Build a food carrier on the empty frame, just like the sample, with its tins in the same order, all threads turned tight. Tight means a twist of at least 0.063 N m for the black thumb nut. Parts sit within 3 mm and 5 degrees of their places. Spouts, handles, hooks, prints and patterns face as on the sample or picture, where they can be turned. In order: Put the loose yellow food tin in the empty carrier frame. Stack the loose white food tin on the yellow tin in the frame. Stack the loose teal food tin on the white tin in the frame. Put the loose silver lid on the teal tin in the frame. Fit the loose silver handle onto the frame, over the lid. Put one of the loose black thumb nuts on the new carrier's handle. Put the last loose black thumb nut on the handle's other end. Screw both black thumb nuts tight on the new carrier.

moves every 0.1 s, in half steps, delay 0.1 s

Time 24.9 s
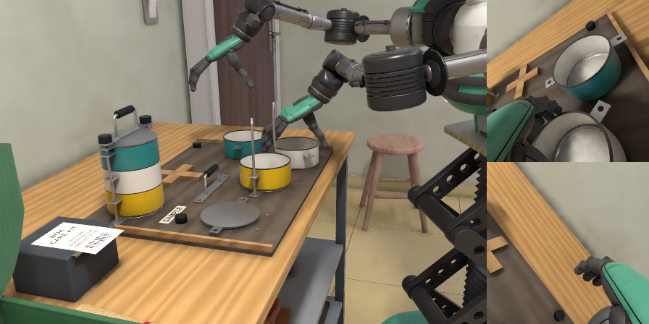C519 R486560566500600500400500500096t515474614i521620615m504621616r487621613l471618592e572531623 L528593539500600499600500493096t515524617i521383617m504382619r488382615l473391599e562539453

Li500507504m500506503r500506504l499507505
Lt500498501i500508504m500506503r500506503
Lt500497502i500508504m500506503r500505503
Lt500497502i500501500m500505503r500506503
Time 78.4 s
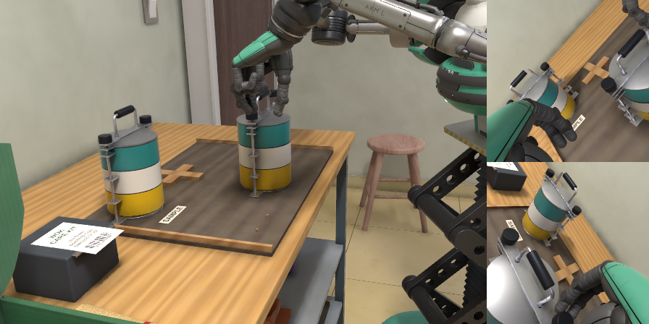C519 R516554522499600501401499483016t516530625i524559625m506562625r490542556l478541551e560528606 L508548458500600499581500442040t515481624i524426625m507426625r490460566l478461559e594529401

R501516504499500498500
R501512502
R500512500
R500510500500508500500
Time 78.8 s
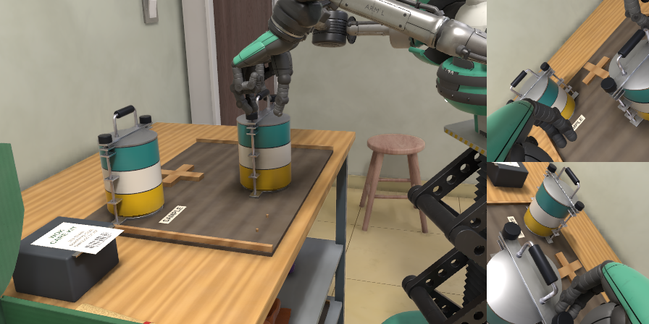C519 R516557522500600500401500483016t516530625i524559625m506562625r490542556l478541551e561530607 L508548458500600499581500442040t515481624i524426625m507426625r490460566l478461559e594529401

R500506500500548500500
R500504500502586499500e471476437
R499500498502568499500e478468450
R499498498
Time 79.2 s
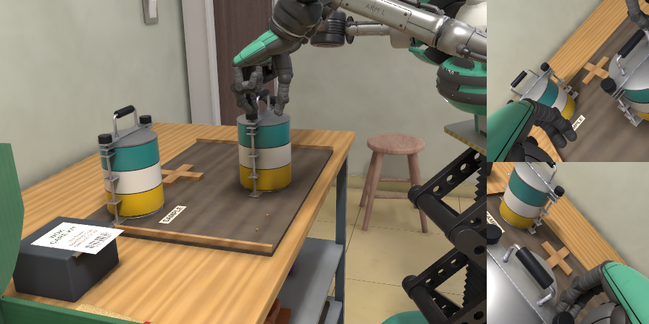C519 R516558522500600500401500515016t516530625i524559625m506562625r490542556l478541551e558528601 L508548458500600499581500442040t515481624i524426625m507426625r490460566l478461559e594529401

R502498499500506500500
hold
hold
R500498500
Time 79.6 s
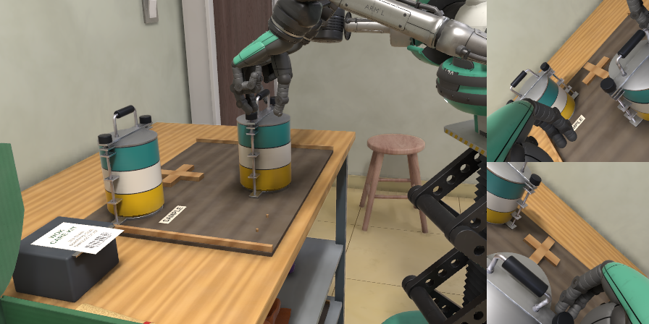C519 R516557522499600500404499527016t515530625i524559625m506562625r490542556l478541551e557526598 L508548458500600499581500442040t515481624i524426625m507426625r490460566l478461559e594529401

Rt500512497i499496499m500492497 Lt500498500i500503500m500503500
Rt500504499i500499500m500497499 Lt500492500i500508500m500508500
R500498500500502500500t500499500i500501500m500501500 Lt500489500i500512500m500512500
R500500500500504500500t500499500i500501500 Lt500489500i500511500m500512500
R500498500t500499500i500502500m500502500e500490500 L500498500500498500500t500492500i500506500m500505500
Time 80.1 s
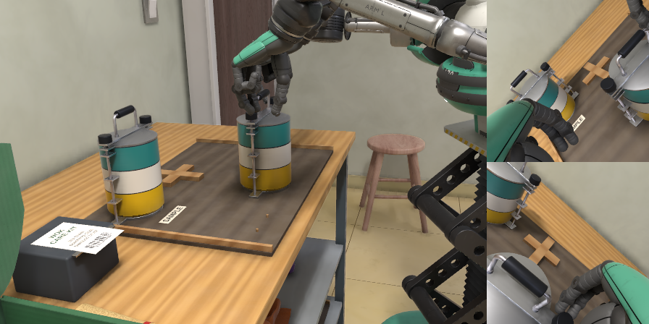C519 R516557522500600500404499528018t515528625i524560626m506562626r490542556l478541551e557526598 L508548458500600499581500442026t515474624i524433626m507433625r490460566l478461559e594529401

R502488499500502500500t500498500i500503500m500502500e500482500 L500488500502490501500t500497500i500503500m500503500
R501472502498498501500t500496500i500507500m500505500r500499501l500499501e503474505 L499476504506478500500t500498500
R501452502489476499500r501497503l500499504e517468533 L497468519513456501500t501498499i499503499m500503499
R501436504479454497500t500499500r500499506l500499503 L494468541516438500500t500499500i500501500m500501500
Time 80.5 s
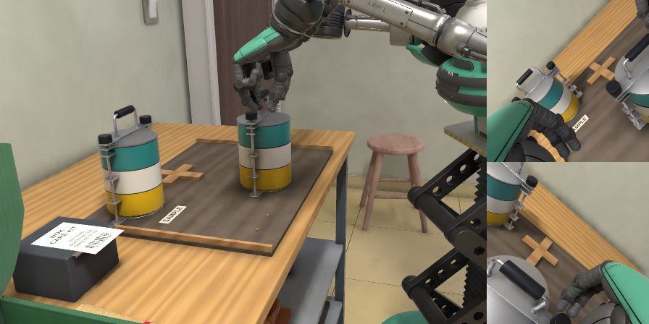C519 R516555522499600500404500529024t515526625i524563625m506565626r490542556l478541551e557523598 L508546458499600501586501449013t515467624i524440626m507439625r490460566l478461559e594528401

R502442508472438497500r500499505l501499506 L491484567519428501500t500497499i500502499m500502499
R500464508470432498500t500501500l501499504e533540568 L488504586521424501500t501493498i499504499m499504499r500499498l501500498
R498506507468432498500r500500502l501499504 L484512593523422500500t500500501i500499500m500499500r500500501l501500500e443488549
R497544505470438498500r500500502 L485516591523420500500m500498501r500500501e434486563
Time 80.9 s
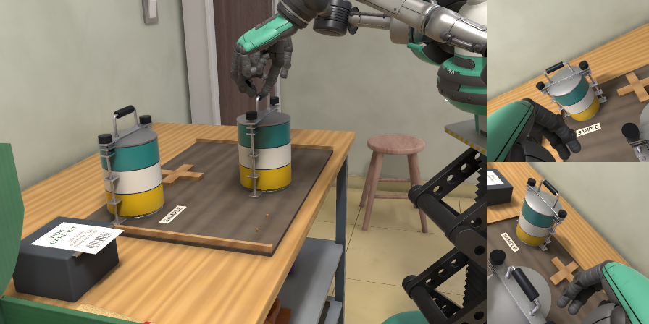C519 R517544522506599484401504488028t515524625i524568626m506568626r490540562l478540557e563523611 L506542471495599514600506496006t515464623i524443625m506442625r490460566l479461559e588526405

R497548505479456497500r500500502 L489526575521422503500l500500501e440496564
R499534504485472500500r500500502l500500501 L494538553519430501500e453506556
R502516499492486500500r500500502 L499538525515448500500
L500532508511466501500
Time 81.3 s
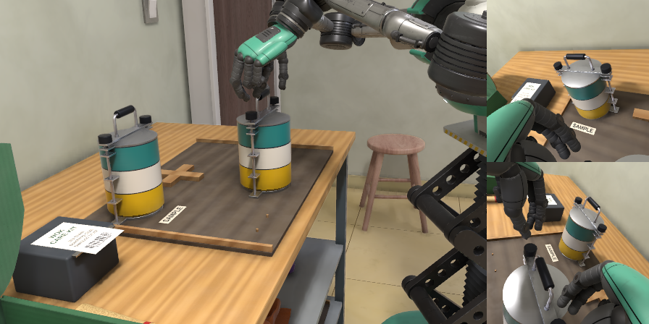C519 R517552523515595473411501455028t515525625i524568626m506568626r490540565l479539559e569533619 L503548487484596523587503550010t515466625i524441625m506440625r490460566l479461559e576525418

L500520500506482500500
R500500500
hold
L502498501
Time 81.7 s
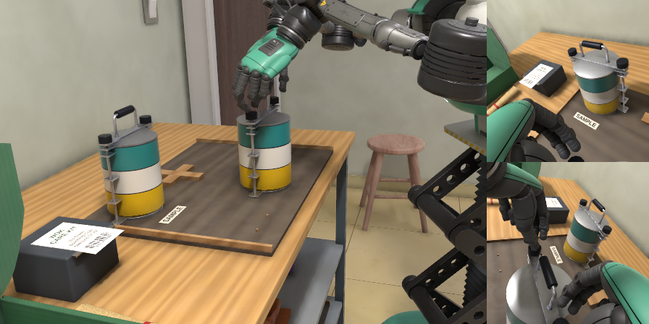C519 R517553522516595472412501453028t515525625i524568626m506568626r490540566l478539560e569534619 L502552488479595525577500563011t515466625i524441625m506440625r490460566l479461559e574527420

R500498500t500505500i500497500m500497500
R500492500502498499500t500507500i500494500m500495500 L502492501
R502488501t500507500m500495500 L502488501499502498500
Rt500506500i500495500m500494500
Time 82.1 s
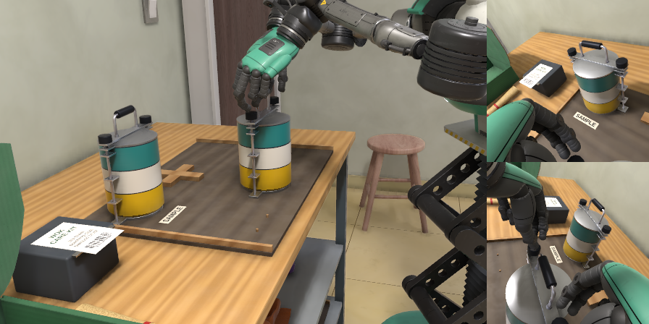C519 R517552523516595472412501452022t515528625i524565626m506566626r490540566l478539560e569534619 L503552489479595525577500563011t515466625i524441625m506440625r490460566l479461559e574527421

Rt500504499i499498499m500498499
R500502500t500508497i499495498m500496498r500501499l500500499 L500502500
R500506500t500500499i500499500m500498500r500501500l501500500 L500506500
R500518500 L500518500
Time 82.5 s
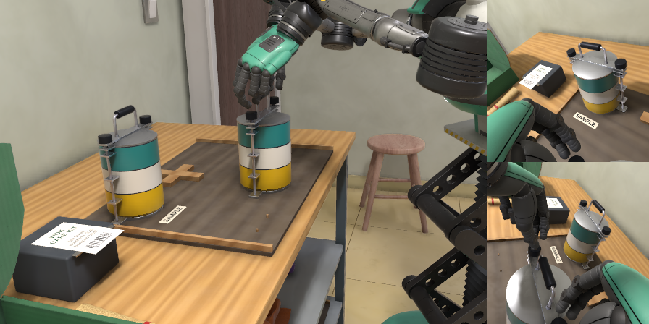C519 R517551523516595473412501452010t515536624i523560625m506561625r490540566l478539560e569533619 L503551489480595525578500563011t515466625i524441625m506440625r490460566l479461559e574526421

R502528499500508500500r500500501 L500526500500506500500
R502522499502542499500t500499501e501510502 L499520498500542500500
R506514500502580499500e489502489 L498514501500582500500e542516447
R505508497502600499500m501502501 L496512499499602498500e542518449
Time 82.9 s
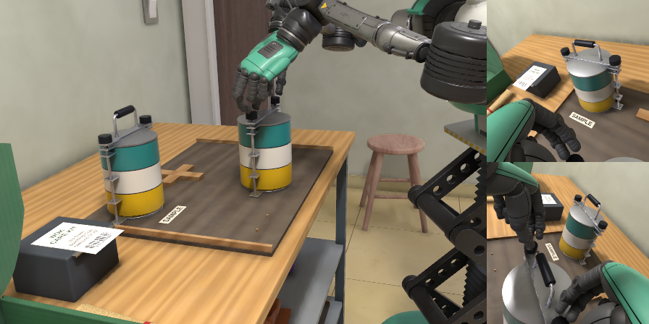C519 R517555523513595471407501463010t515533624i524560625m506558624r490540566l479539560e570535620 L503554489483595527585500553010t515466625i524441625m506442624r490460566l479461559e576528418

R503504495502606499500m501501501 L496512499501606498500e530518467
R500506494502606499500 L494512502502606499500m500497503
R502506493500604500500t501500500e448476406 L495512503502604499500m500496503
R502502491501596502500t502500500e457446410 L495508503502594499500m500496504
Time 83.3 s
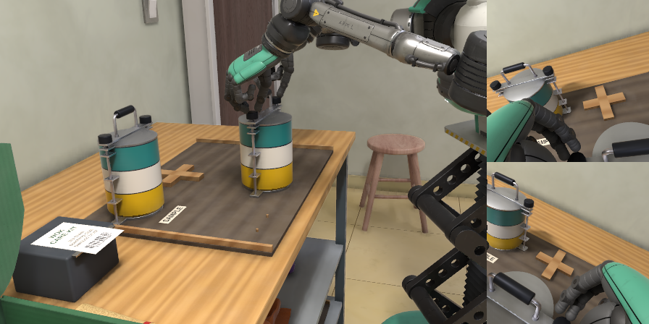C519 R517555523489595470407500536011t514534624i524560625m507560625r490540566l479539560e562532609 L503554489506595530598500481009t515466625i524441625m506443623r490460566l479461559e582531411

R498490494502560501500e478432440 L499496502502560499500m500495504
R499476496502516499500e497440482 L501482502502518499500m500494504
R500476500500462500500m499498499e521462540 L504482501500462500500
R499488504500420500500e539494583 L506490498500418500500m500500499
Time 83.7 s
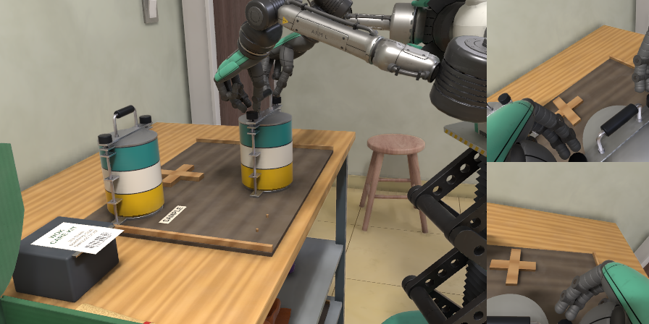C519 R516553522476595478431499572011t515534624i524560625m507560626r490540566l479539560e557521598 L502553489519595525581500441011t515466625i524441625m506439627r490460566l479461559e578533416

R500494506500400500500e548526595 L508494500500400500500m500503498e519484478
R498498507500394500500 L507500502500396500500e497500503
R493500504498394501500 L502498501500396500500
R492500502498394501500 L502500501500396500500
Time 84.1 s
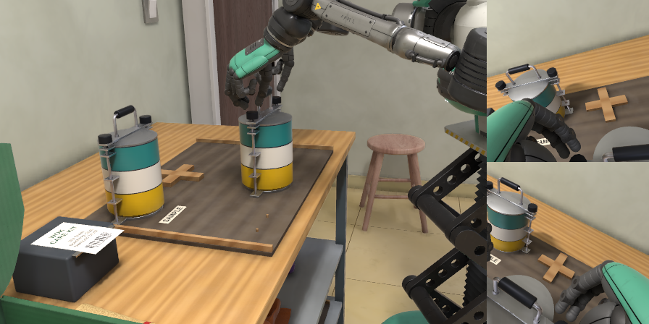C519 R517552523496595470401501515010t515534624i524560625m506559625r490540566l479539560e566524615 L503551489499595532600499503011t515466625i524441625m506440626r490460566l479461559e581530412

R494502502496404501500 L502502501500404500500
R497514503496442501500 L502516501498440501500
R499526502498488501500 L502528499498486499500
R504520499500540500500e506488507 L499520498499540498500
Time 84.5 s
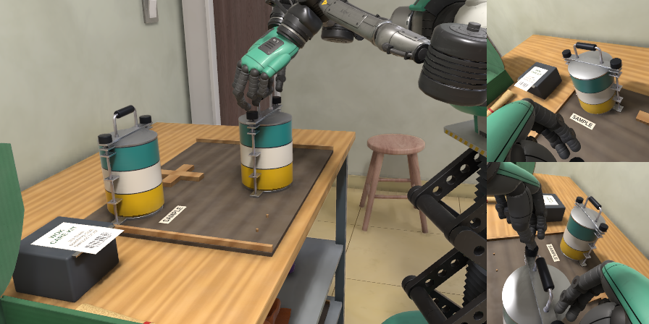C519 R517553523516595473411502454010t515534624i524560625m506559625r490540566l479539560e570529620 L503553489480595526579500561011t515466625i524441625m506440625r490460566l479461559e574529420

R505508497502580501500t499500500e494472491 L499508496499582498500
R505508495502600501500e475472469 L497508497499600498500
R503508495500604500500e461474446 L493508498502604499500t499502500
R501508496500606500500 L492506500502606499500t498502500
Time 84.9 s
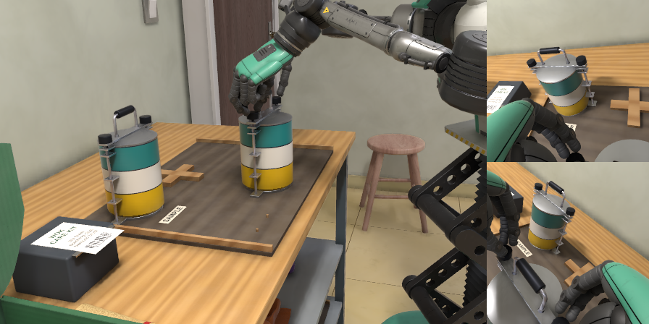C519 R517555523501595469400501499010t515535624i524560625m506559625r490540566l479539560e568525618 L503555489494595531598500519010t517465624i524441625m506439625r490460566l479461559e580531413

R500508494500606500500t500499501m501500500 L492506502502606499500t497502500m500502500
R502504493502598501500e455462402 L494502502502596499500t497502500
R500490494502560501500t500498501e478448435 L496488501502560499500t497502500
R499478498502514501500e501454481 L498478501502514499500t497502500
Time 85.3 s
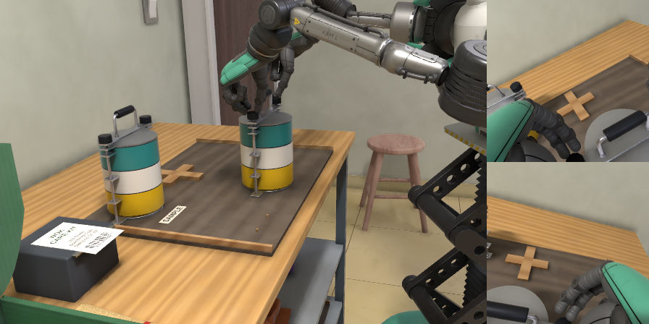C519 R517554523478594475425500567009t515535624i524560625m507560625r490540566l479539560e559519601 L503554489517595526586499448011t516466624i524441625m506440625r490460566l479461559e579535415

R499478502500458500500t500499500e524478541 L502478501501458502500t499500500
R499488504500416500500e540510587 L508486500499416502500t501499500m500499500
R500498506500398500500e546536595 L511498501500400500500e519490478
R497500505498394501500 L507498502502396499500e497500503
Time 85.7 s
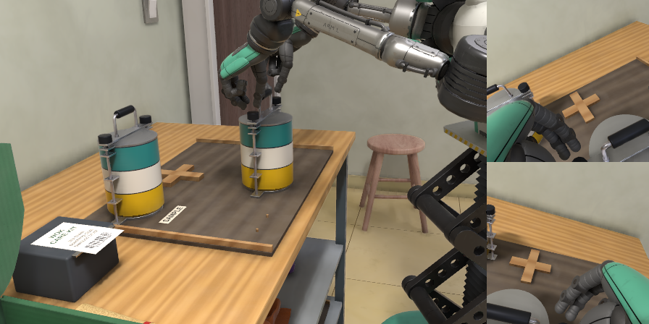C519 R516552522484595473413500549011t515533625i524560625m507560625r490540566l479539560e562515607 L503551489510595529595499468011t514467624i524441625m506441625r490460566l479461559e581532412

R493500504498396501500 L501502502500396500500
R492498502498398501500 L501500502500398500500
R494502502496408501500 L502502501500408500500
R499514502496444501500 L504514501498442501500
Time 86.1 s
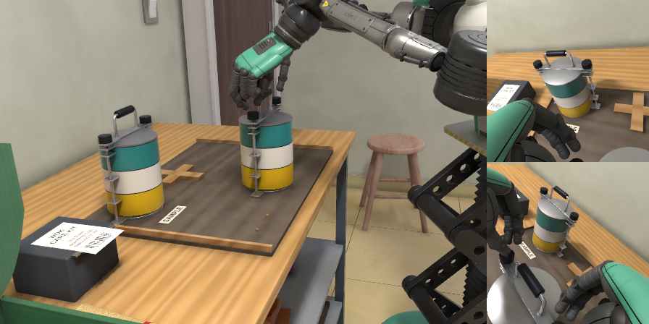C519 R517552523509595471403502476011t515533625i524560625m507560625r490540566l479539560e570522620 L503552489487595530591500541011t515466624i524441625m506440625r490460566l479461559e578530416

R501526502498488501500 L502528499498488499500
R502520499500540500500e505488503 L499522498499540498500e521508471
R503508497501578502500e496468493 L497510497499578498500e538508450
R505504495501596502500t500501500e480466472 L498510499499596498500e539514454
